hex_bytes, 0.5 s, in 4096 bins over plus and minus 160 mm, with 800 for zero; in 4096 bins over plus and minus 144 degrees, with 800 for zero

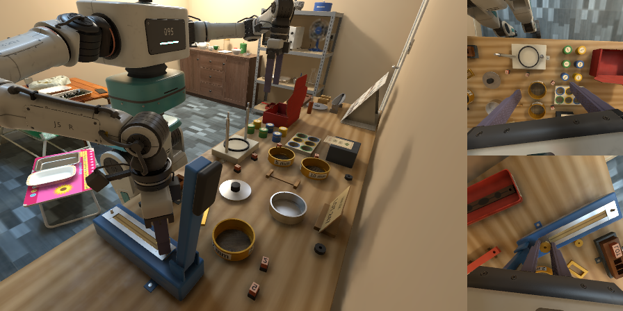R -130 428 328, 0 100 0, -36 0 93, 26. L 165 228 927, 0 100 0, 38 0 92, 128. Base. Camera 524, 3 52 85, 100 -5 0

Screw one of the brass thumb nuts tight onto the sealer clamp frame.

7FA80885E800800800D4E800800800800800800000800800800
